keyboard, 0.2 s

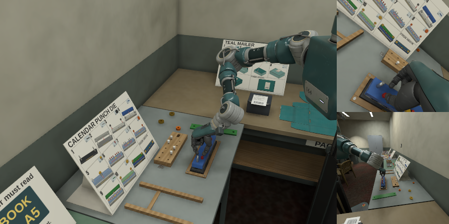R 126 755 1012, -1 100 -1, -93 0 36, 6, tips 15 31 124, 16 59 126, 7 45 63, -10 43 56, -22 42 51. Base. Camera 1632, 0 49 87, 100 0 0

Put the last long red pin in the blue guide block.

> a34 r1 w16 z5 thumb 0 -3 0 index -1 3 0 middle 0 -2 7 ring 0 -1 6 little 1 -2 5
